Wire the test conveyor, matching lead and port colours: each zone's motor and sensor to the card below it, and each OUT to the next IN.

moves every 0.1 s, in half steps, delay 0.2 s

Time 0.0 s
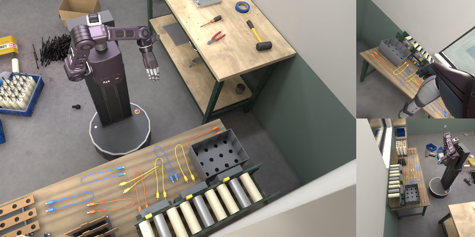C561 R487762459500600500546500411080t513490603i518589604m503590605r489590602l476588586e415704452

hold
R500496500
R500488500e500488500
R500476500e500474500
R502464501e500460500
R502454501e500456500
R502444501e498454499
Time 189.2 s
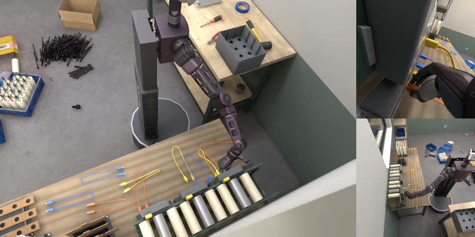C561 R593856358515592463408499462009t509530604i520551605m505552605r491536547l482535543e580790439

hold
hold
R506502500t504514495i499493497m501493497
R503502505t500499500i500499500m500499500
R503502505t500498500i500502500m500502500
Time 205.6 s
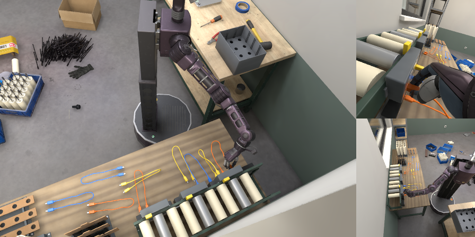C561 R597831360516589458407500464009t508529603i518550605m505551605r491536547l481536543e578785446

R503500505t500496500i499504500m501504500
R499488508t500496500i499503500
R495472515m500502500
R489468528500492500500
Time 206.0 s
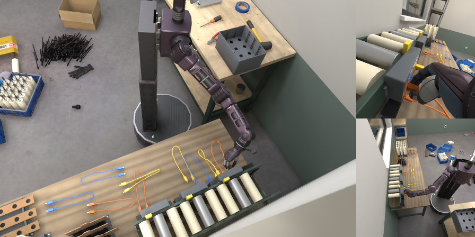C561 R597832360517589458407500463016t508526604i518554606m506555605r491536547l481536543e579786448

R481472538500484500500
R474484548500474500500t502499501i501501500m500499500r500499503l501498502
R469494555500468500500t503499501l500499502
R466498558498466499500i502501500m499500500r500499506l500499504
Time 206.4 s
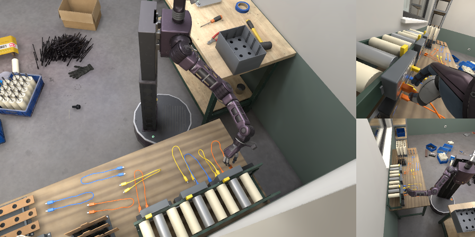C561 R596827365519589460409501458019t509524603i518555606m506556605r491536547l481536543e583788457

R466498558498466499500t502499500l500499502
R469498551499470502500l501498503
R474498542499474502500r500500502l501499503
R479498531499480502500t501500500r500500502l501500503e484524530
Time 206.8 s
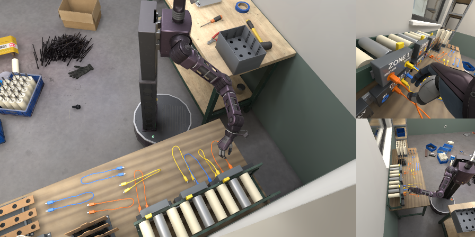C561 R589826378530589466423501436021t512523604i520556606m505556605r491534553l482534546e584795477

R486500525500486500500l500500502e483524520
R493500515500492500500e489516509
Rr500499501
hold
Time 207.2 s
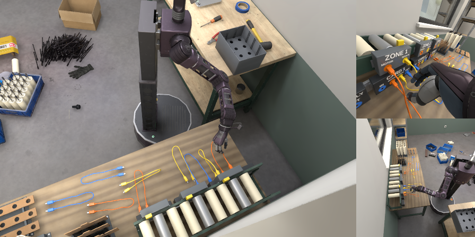C561 R586826384533589469432500427021t512522604i520556606m505556605r491534555l482533549e581799482

hold
B499500500
B495499501
R497498503 B490498503
B485497505
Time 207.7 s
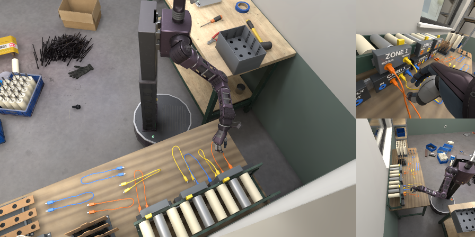C561 R586826384534589470433500426021t513522604i520556606m505556605r491534556l482532550e581799482

B480497506
R497498501 B474496508
B469494509
B465493511
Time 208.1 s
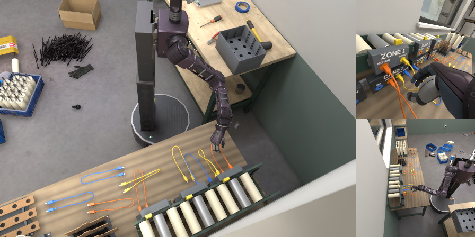C561 R582826384534589470434500425021t513522604i520556606m505556605r491534556l482532550e576800482

B460493512
B456492513
B452491514
B448490516
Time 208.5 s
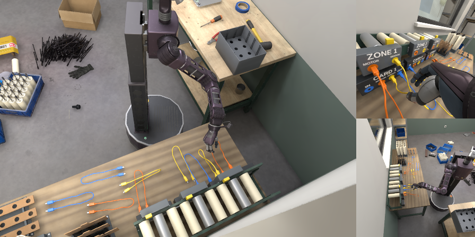C561 R572826384535589471436500423021t513522604i520556606m505556605r491534556l482532550e563800482

B443490517
B440489518
B436488519
B434487520
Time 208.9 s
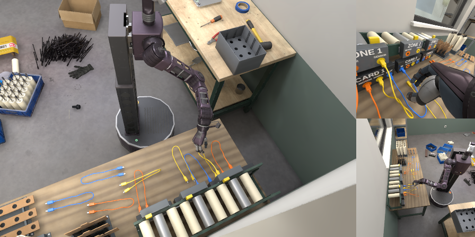C561 R555826382536589473440500420021t513522604i520556606m505556605r491534556l482532550e538799479

B431487521
B429486521
B428486522
B425486523
